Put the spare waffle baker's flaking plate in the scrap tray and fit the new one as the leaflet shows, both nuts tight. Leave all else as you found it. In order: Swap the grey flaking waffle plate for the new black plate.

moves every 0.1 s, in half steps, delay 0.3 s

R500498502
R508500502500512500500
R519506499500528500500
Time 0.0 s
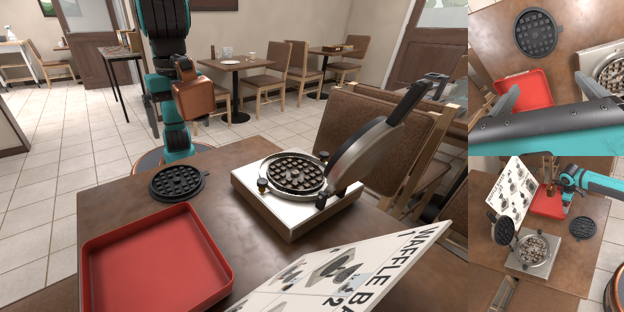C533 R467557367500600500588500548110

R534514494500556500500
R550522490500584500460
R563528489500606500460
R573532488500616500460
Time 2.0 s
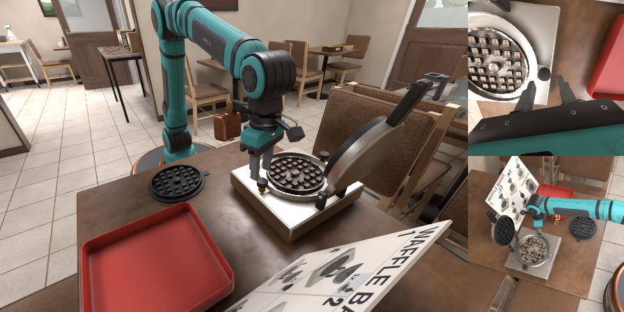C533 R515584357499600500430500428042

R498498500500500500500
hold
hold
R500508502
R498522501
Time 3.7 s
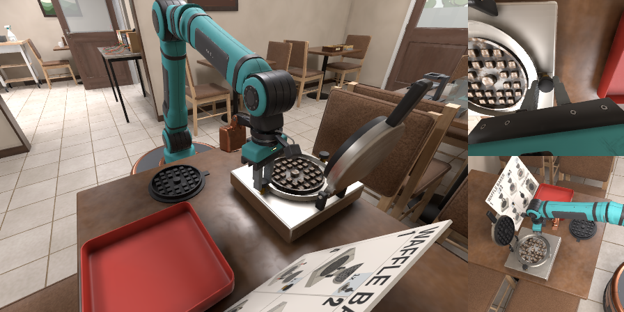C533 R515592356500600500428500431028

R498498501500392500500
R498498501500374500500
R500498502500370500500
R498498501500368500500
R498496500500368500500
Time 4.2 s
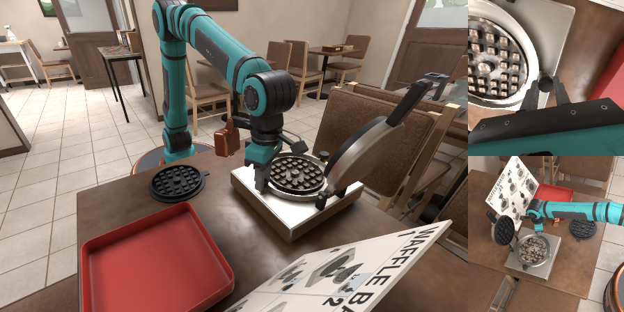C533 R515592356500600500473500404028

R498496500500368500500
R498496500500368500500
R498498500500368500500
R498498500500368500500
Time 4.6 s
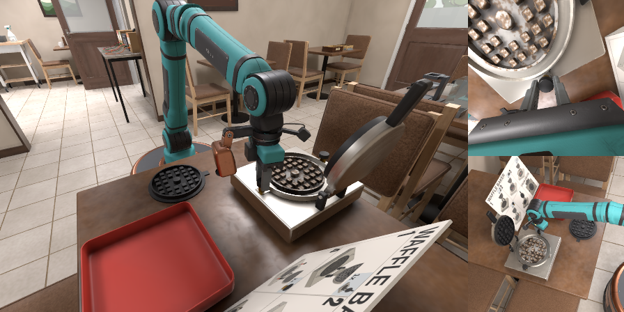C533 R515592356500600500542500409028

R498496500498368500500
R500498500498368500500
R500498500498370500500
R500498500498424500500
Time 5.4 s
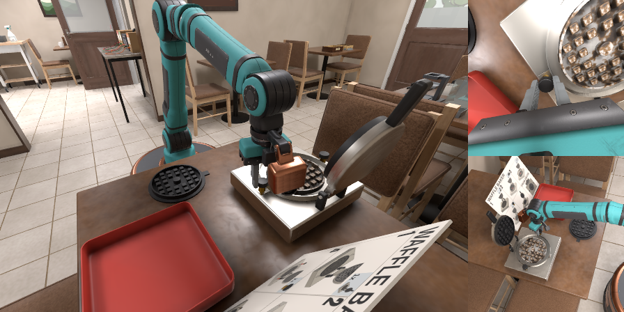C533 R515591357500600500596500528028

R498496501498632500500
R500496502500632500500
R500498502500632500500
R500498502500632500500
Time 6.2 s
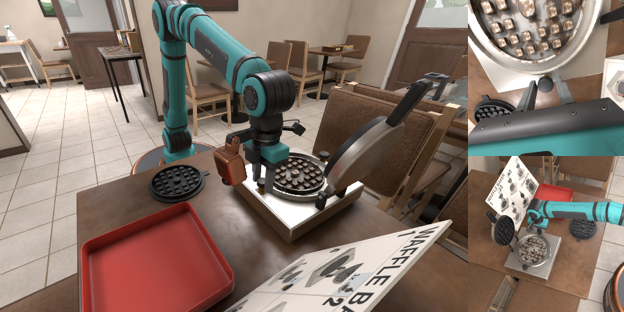C533 R515592356500600500535500406037

R498498500502630500500
R500498502500576500500
R500498502500490500483
R500498502500416500500
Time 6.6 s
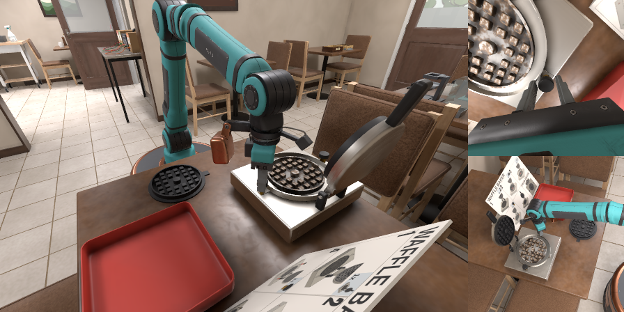C533 R515591356500600500458500409037

R498498501500380500500
R498498501500370500500
R498498501500368500500
R498498500500368500500
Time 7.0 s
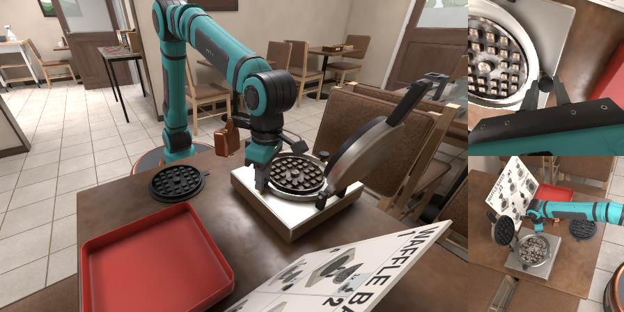C533 R515591356500600500473500404029

R498498500500368500500
R498498500500368500500
R498498500500368500500
R498498500500368500500
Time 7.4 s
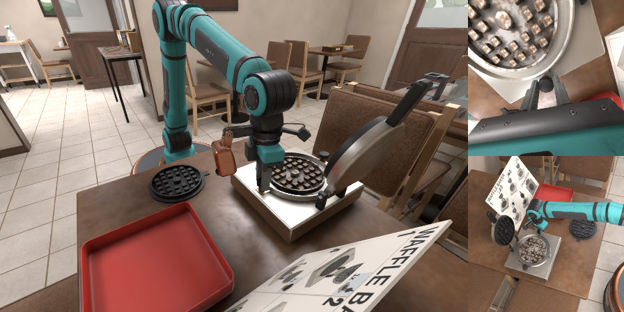C533 R515591356500600500541500409029

R498498500500368500500
R500498500500368500500
R500498500498368500500
R500498500498424500500
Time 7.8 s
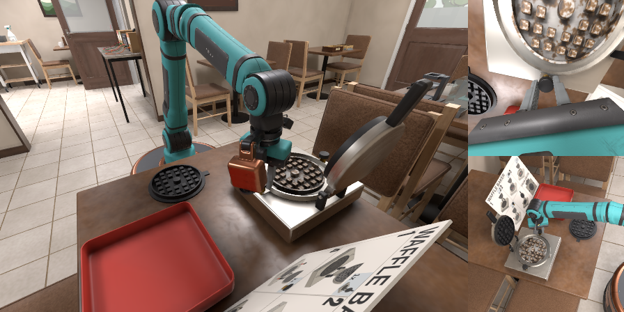C533 R515591357500600500594500466029

R500498498498510500510
R500498498500584500509
R498498500500620500500
R498496501500630500500
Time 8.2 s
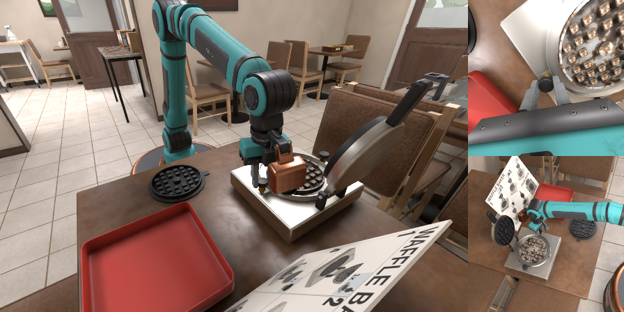C533 R515591357500600500596500528030

R500496502498632500500
R500496502500632500500
R500498502500632500500
R500498502500632500500
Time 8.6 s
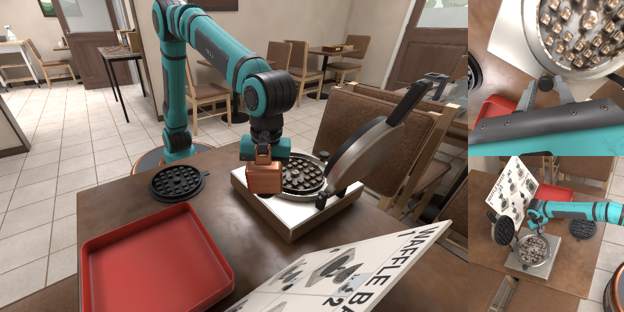C533 R515591356500600500592500461038

R500498502500632502500
R500496502500632500500
R498496501502632500500
R498498501500632500500
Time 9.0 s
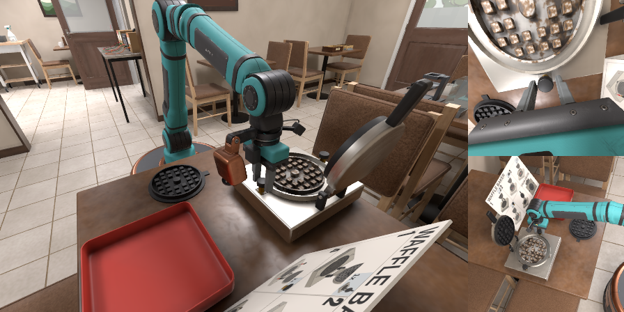C533 R515591356500600500526500403038

R500498502502632500500
R500498502500604500500
R500496500500560500500
hold
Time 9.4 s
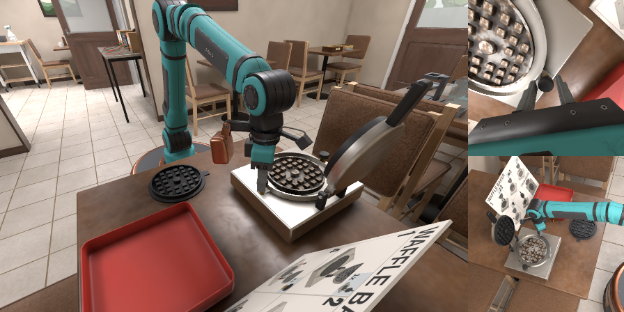C533 R515591356500600500457500409038

hold
hold
hold
hold
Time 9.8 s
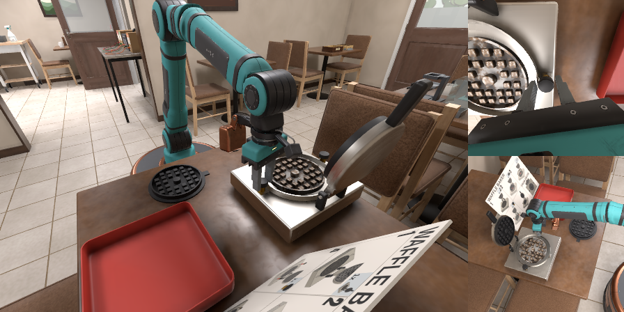C533 R515591356500600500428500431038

hold
R497496503
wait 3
R500498502500494500483
R500496502500456500500
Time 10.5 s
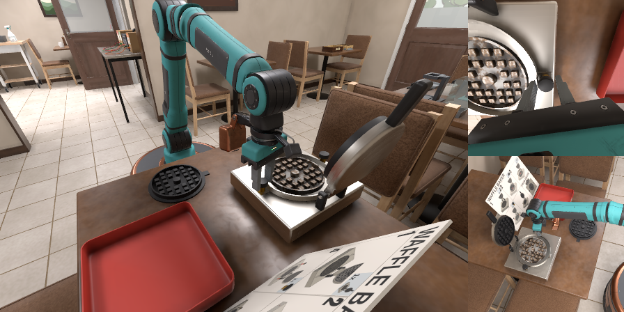C533 R515591356500600500428500430038

R500496502500414500500
R500496502500382500500
R500496502500372500500
R500496502500368500500
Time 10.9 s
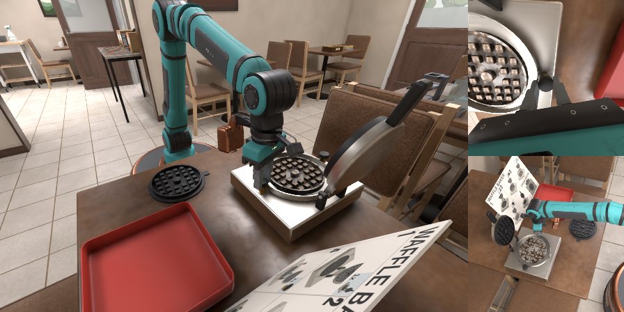C533 R515591356500600500445500416029

R500496502500368500500
R500496502500368500500
R500496502500368500500
R500496502500368500500
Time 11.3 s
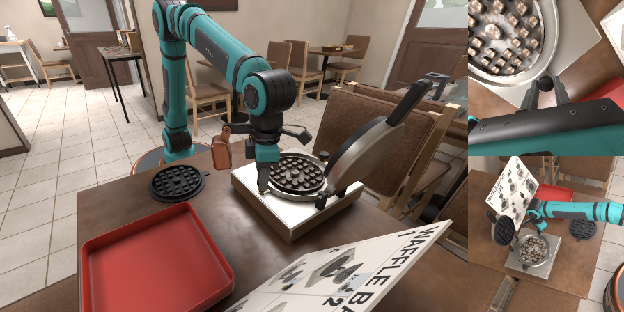C533 R515591356500600500521500402029

R500496502500368500500
R500496502500368500500
R500496502500368500500
R498496501500368500500
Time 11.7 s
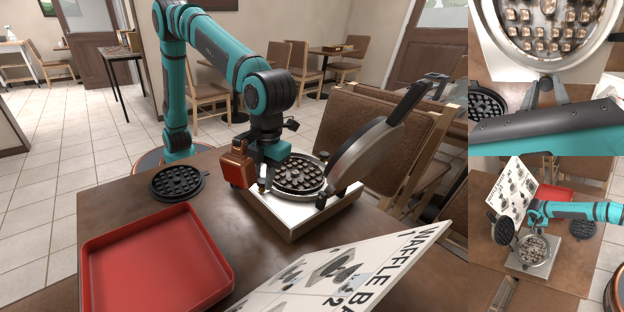C533 R515591356500600500585500447029

R498496501500384500500
R498496501500458500500
R500496502500542500510
R500496502500604500509
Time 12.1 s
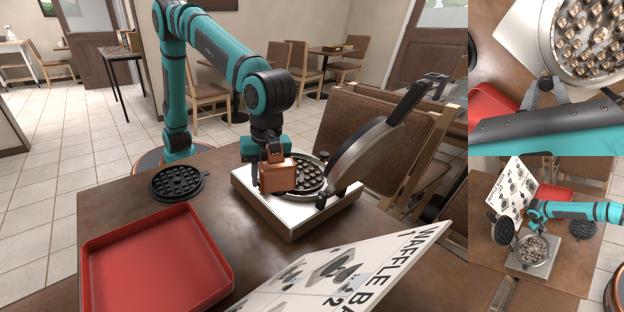C533 R515591356500600500598500522029

R500498502500626500500
R498498501500632500500
R498498501500632500500
R500498502500632500500
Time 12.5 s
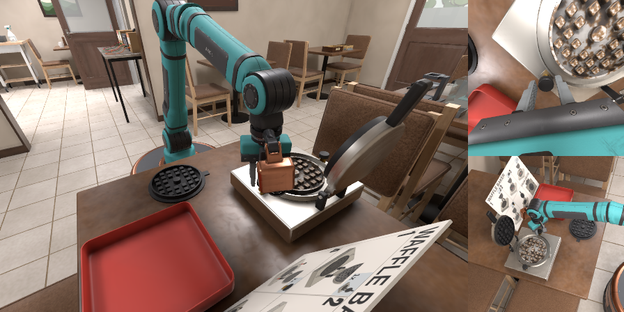C533 R515591356500600500598500481038

R500498502500632500500
R500498502500632500500
R500496502502632500500
R500496500502632500500
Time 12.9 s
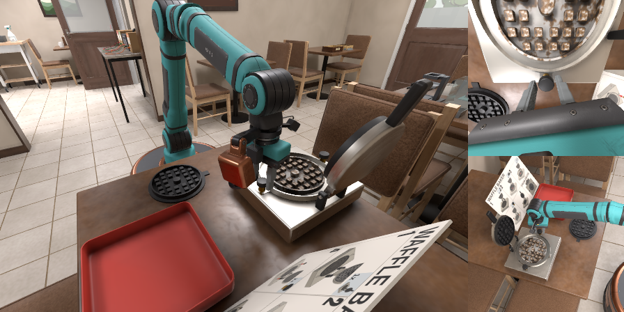C533 R515591357500600500555500416038

R500498500500630500500
R498498500500630500500
R498498501500616500500
R498498501500544500500
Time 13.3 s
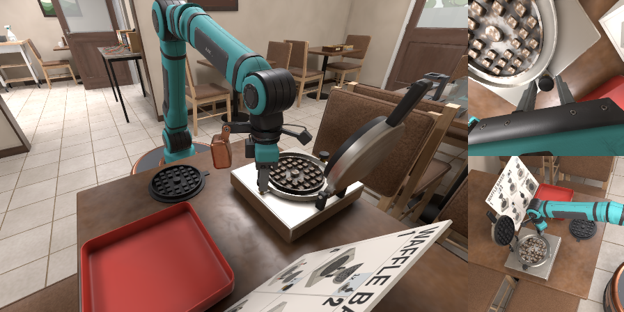C533 R515591356500600500478500402038

R500498502500458500483
R500498502500396500500
R500496502500374500500
R500496502500368500500
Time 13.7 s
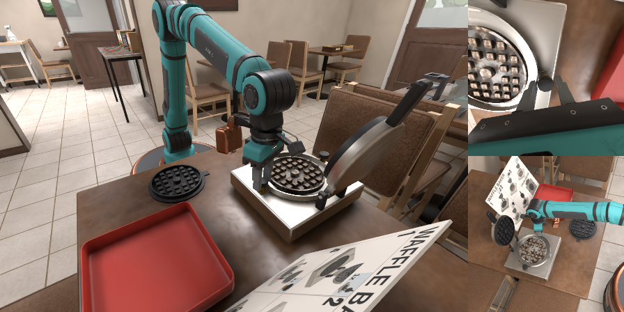C533 R515591356500600500446500416029

R500496502500368500500
R500496502500368500490
R500496502500368500500
R500496502500368500500
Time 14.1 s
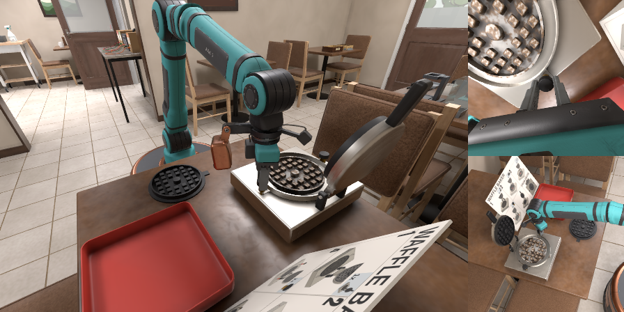C533 R515591356500600500530500405028

R500496502500368500500
R500496502500368500500
R500496502500368500500
R500496502500368500500
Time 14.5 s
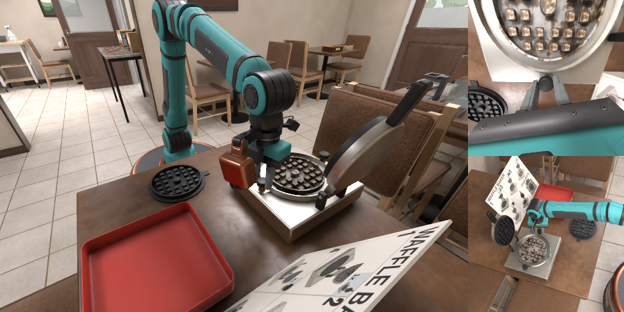C533 R515591356500600500585500447028

R498496501500384500500
R498496501500458500500
R498496501500542500510
R498496501500602500509
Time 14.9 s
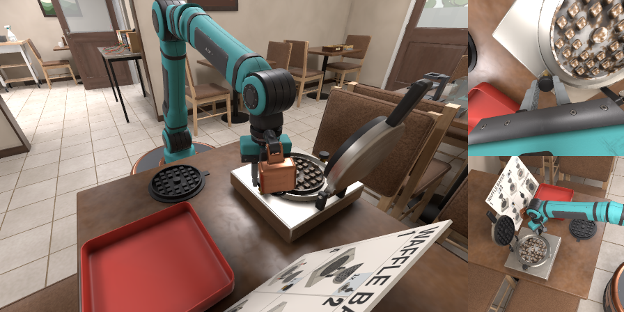C533 R515591356500600500598500522028

R500498502500626500500
R500498502500632500500
R500498502500632500500
R500498502500632500500
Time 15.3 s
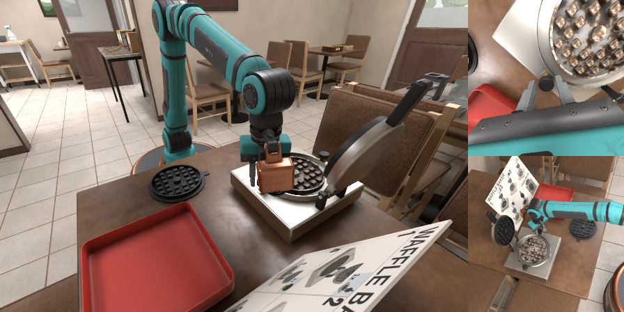C533 R515591356500600500598500482037

R500498502500632500500
R500498502502632500500
R500496502502632500500
R498496500502632500500
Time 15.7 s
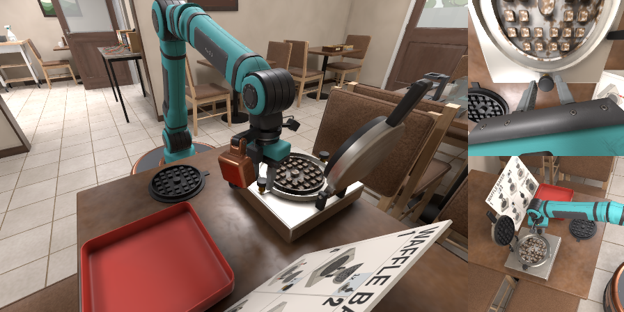C533 R515591356500600500555499416037

R498498500500632500500
R498498501500632500500
R500498502500616500500
R500496502500542500500
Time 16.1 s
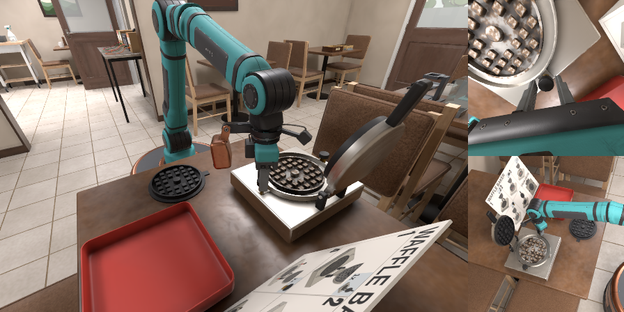C533 R515591356500600500478500402037

R500498502500458500483
R500498502500396500500
R500498502500374500500
R500498502500368500500
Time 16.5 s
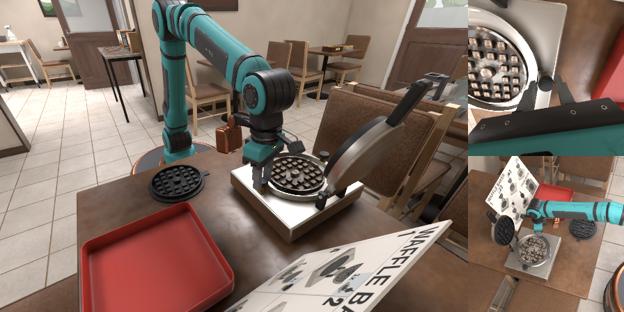C533 R515591356500600500453500412029

R500498502500368500500
R500498502500368500500
R500498502500368500500
R500498502500368500500
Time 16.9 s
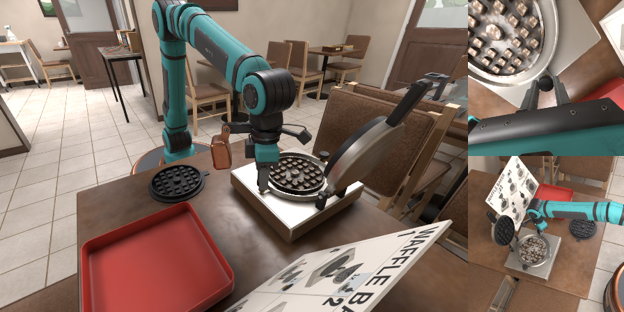C533 R515591356500600500520500402029

R500498502500368500500
R500498502500368500500
R500498502500368500500
R500498502500368500500
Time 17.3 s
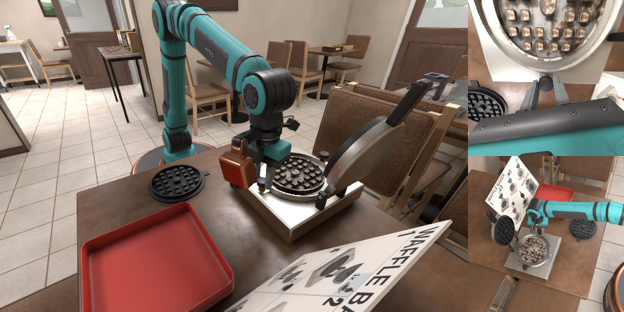C533 R515591356500600500585500447029

R498498501500376500500
R498498501500412500500
hold
hold
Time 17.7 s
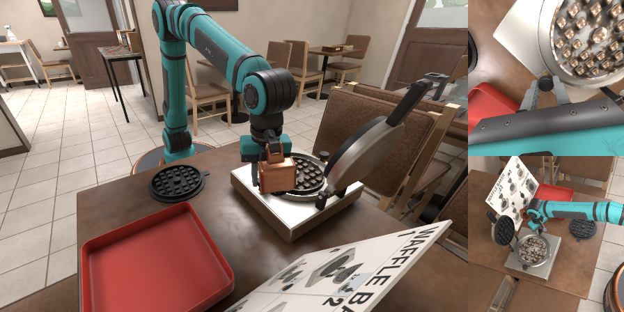C533 R515591356500600500597500523029

hold
hold
R500498502500544500510
R500498502500588500509
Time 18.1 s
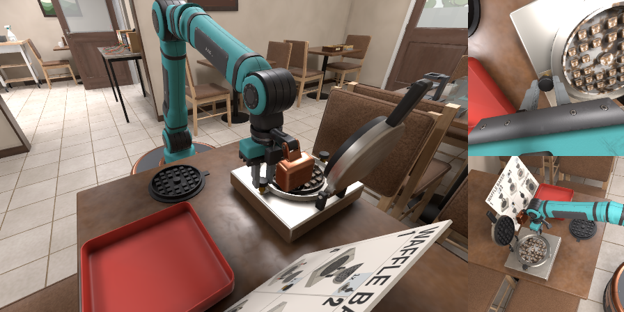C533 R515591356500600500591500541029

R500498502500622500500
R498498501500630500500
R498496501500632500500
R500496502500632502500
R500496502500632502500
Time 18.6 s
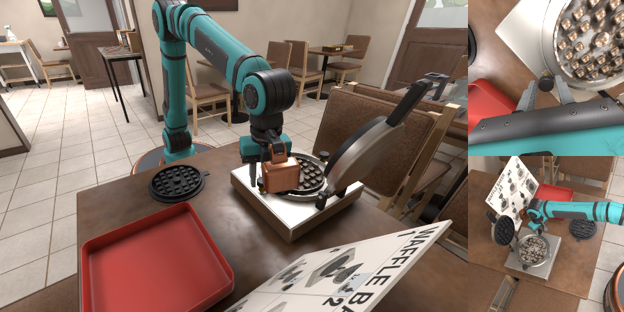C533 R515591356500600500598500481038

R500498502500632500500
R500498502500632500500
R500498502500630500500
R500498500500630500500
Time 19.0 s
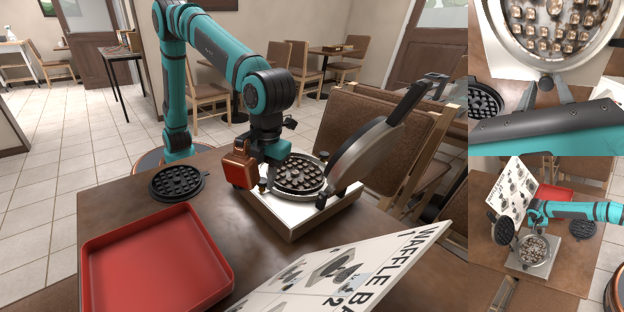C533 R515591356500600500563500422038

R498498500500632500500
R498496501500632500500
R500496502500618500500
R500496502500542500500
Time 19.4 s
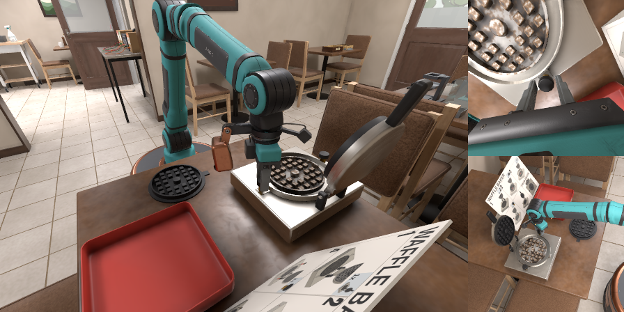C533 R515591356500600500489500401038

R500498502502458500483
R498498501502396500500
R498498501500374500500
R500498502500368500500
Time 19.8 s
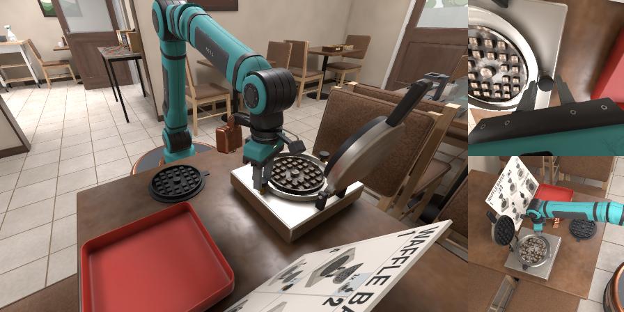C533 R515591356500600500446500416030

R500498502500368500500
R500498502500368500500
R500498502500368500500
R500498502500368500500
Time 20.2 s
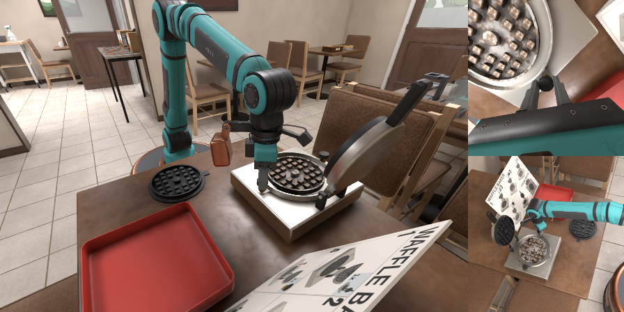C533 R515591356500600500510500401029

R500498502500368500500
R500498502500368500500
R500498502500368500500
R498498501500368500500
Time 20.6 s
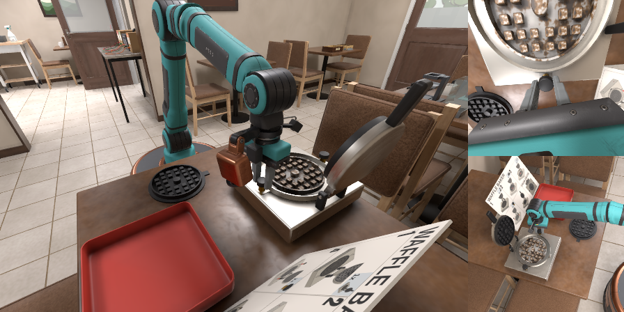C533 R515591356500600500579500438029

R498498501502382500500
R498498501502458500500
R498498501500542500510
R500498502500604500509
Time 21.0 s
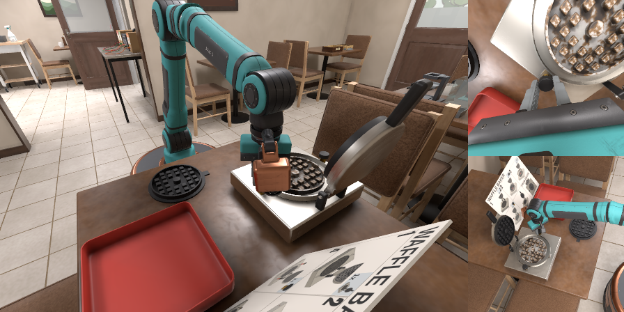C533 R515591356500600499599500513029

R500498502500626500500
R500498502500632500500
R500498502500632500500
R500496502500632500500
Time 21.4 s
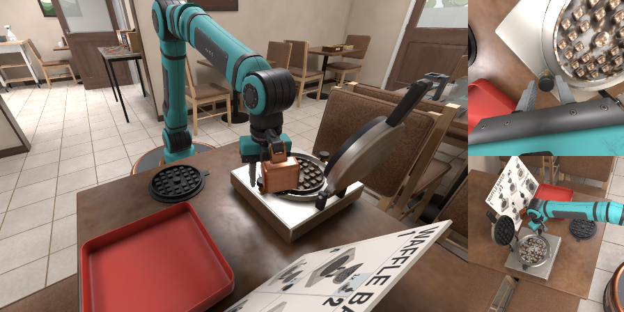C533 R515591356500600500600500491038

R500496502500632500500
R498496501500632500500
R498498501502632500500
R498498500502632500500
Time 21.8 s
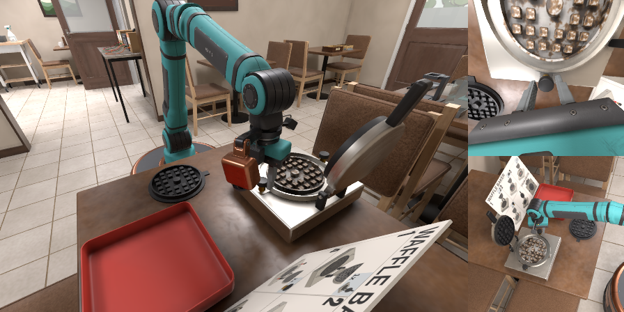C533 R515591356500600500563500422038

R500498500502630500500
R500498502500630500500
R500496502500616500500
R500496502500544500500
